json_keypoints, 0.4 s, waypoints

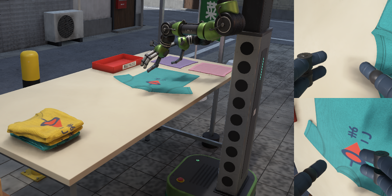R 354 -22 135, 50 37 -78, -78 -20 -59, 45, tips 0 -31 146, 12 31 147, -12 31 146. L 356 233 134, 42 53 -74, -1 -81 -58, 45, tips 0 32 146, 12 -30 147, -12 -30 147. Base. Camera -496 1719 603, 46 -81 -35, -86 -51 4
{"right": {"points": [293.2, -66.5, 228.7, 379.1, -16.0, 154.3, 328.3, -28.7, 115.6], "thumb": [0.0, -31.4, 145.6], "index": [11.5, 30.8, 146.7], "middle": [-11.5, 30.9, 146.4]}, "left": {"points": [305.9, 170.1, 223.0, 356.0, 206.8, 115.3, 356.8, 259.7, 153.4], "thumb": [0.0, 31.9, 145.6], "index": [11.5, -30.4, 146.6], "middle": [-11.5, -30.5, 146.7]}, "base": [0.0, 0.0, 0.000]}

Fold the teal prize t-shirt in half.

{"right": {"points": [290.5, -120.0, 224.6, 364.2, -71.4, 137.1, 309.3, -87.5, 106.1], "thumb": [0.0, -31.3, 145.6], "index": [11.5, 31.0, 146.7]}, "left": {"points": [311.7, 161.2, 223.6, 350.9, 194.7, 110.4, 326.0, 249.0, 136.7], "thumb": [0.0, 32.1, 145.6], "index": [11.5, -30.9, 146.6], "middle": [-11.5, -30.7, 146.6]}, "base": [0.0, 0.1, 0.000]}
